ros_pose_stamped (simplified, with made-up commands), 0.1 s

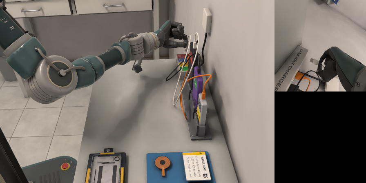R 688 -104 98, 91 -36 -17, 38 92 8, 0, tips 17 38 107, 19 52 108, 7 44 69, -10 41 61, -21 40 55. Base. Camera 253 -896 597, 22 75 -63, 94 -33 -6
pose: {position: {x: 0.6877, y: -0.1044, z: 0.0976}, orientation: {x: 0.174, y: 0.746, z: -0.095, w: 0.635}}
gripper: {position: 0.0000}
thumb: {thumb_x: 0.0175, thumb_y: 0.0377, thumb_z: 0.1067}
index: {index_x: 0.0193, index_y: 0.0516, index_z: 0.1080}
middle: {middle_x: 0.0068, middle_y: 0.0437, middle_z: 0.0685}
ring: {ring_x: -0.0098, ring_y: 0.0413, ring_z: 0.0608}
little: {little_x: -0.0210, little_y: 0.0404, little_z: 0.0550}
base: {forward: 0.0000, left: 0.0000, turn_left: 0.000}

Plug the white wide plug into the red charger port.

pose: {position: {x: 0.6898, y: -0.1058, z: 0.0834}, orientation: {x: 0.176, y: 0.751, z: -0.091, w: 0.630}}
gripper: {position: 0.0004}
thumb: {thumb_x: 0.0184, thumb_y: 0.0426, thumb_z: 0.1046}
index: {index_x: 0.0201, index_y: 0.0473, index_z: 0.1052}
middle: {middle_x: 0.0068, middle_y: 0.0437, middle_z: 0.0691}
ring: {ring_x: -0.0099, ring_y: 0.0413, ring_z: 0.0607}
little: {little_x: -0.0206, little_y: 0.0405, little_z: 0.0550}
